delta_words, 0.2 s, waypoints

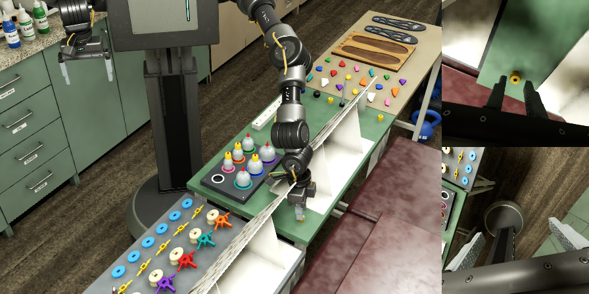R -399 743 1220, 0 100 0, -99 0 -12, 110. L 215 1088 1001, 13 99 -4, 33 0 94, 30. Base. Camera 1125, -2 64 77, 100 2 0

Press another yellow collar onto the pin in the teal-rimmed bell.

R right 0 L down 18 near 1 tipaway 0 close 1 B500500500
